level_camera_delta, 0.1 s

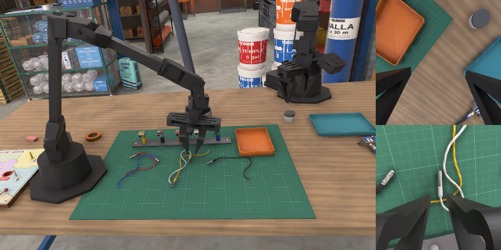R -31 459 698, -14 99 -4, -97 -13 18, 19. L 285 345 762, -4 100 2, 86 2 51, 66. Camera 484, -4 47 88, 100 9 0

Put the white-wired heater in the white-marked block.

R498509500501500504500 L500500500500500500500
